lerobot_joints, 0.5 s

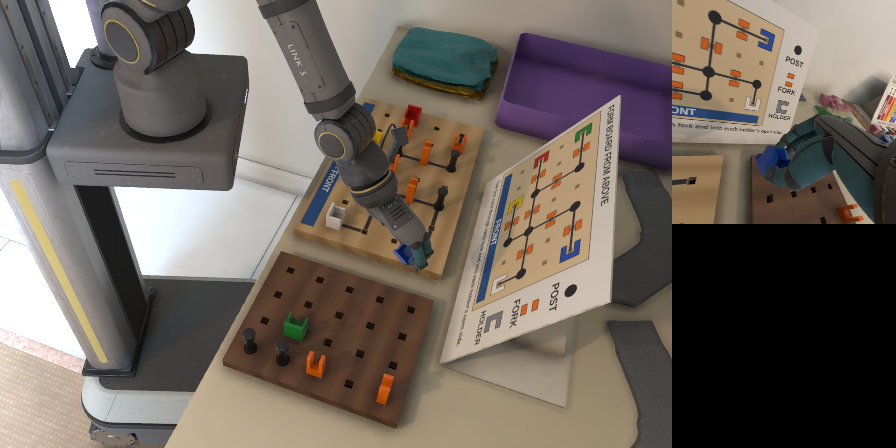R joints 32 26 -1 122 -2 -5 32, 455 -220 896, 22 20 -96, 56 -83 -4, 25, tips 13 20 104, 18 57 105, 3 58 106. Torso joints 578. Base. Camera 304 -762 1573, 4 65 -76, 100 0 6
{"j1.pos": 32.0, "j2.pos": 26.4, "j3.pos": -1.1, "j4.pos": 121.5, "j5.pos": -2.1, "j6.pos": -5.5, "j7.pos": 31.7, "grip.pos": 31, "thumb_x.pos": 12.9, "thumb_y.pos": 19.9, "thumb_z.pos": 104.2, "index_x.pos": 18.1, "index_y.pos": 57.2, "index_z.pos": 105.2, "middle_x.pos": 3.2, "middle_y.pos": 57.9, "middle_z.pos": 105.6, "t1.pos": 578.4, "forward.pos": 0.0, "left.pos": 0.0, "turn_left.pos": 0.0}

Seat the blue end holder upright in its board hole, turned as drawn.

{"j1.pos": -3.1, "j2.pos": 30.2, "j3.pos": -28.7, "j4.pos": 117.3, "j5.pos": 2.4, "j6.pos": 3.5, "j7.pos": 27.3, "grip.pos": 12, "thumb_x.pos": 13.9, "thumb_y.pos": 36.0, "thumb_z.pos": 99.7, "index_x.pos": 17.6, "index_y.pos": 46.6, "index_z.pos": 102.4, "middle_x.pos": 3.4, "middle_y.pos": 51.4, "middle_z.pos": 103.7, "t1.pos": 578.4, "forward.pos": -0.1, "left.pos": 0.0, "turn_left.pos": 0.0}
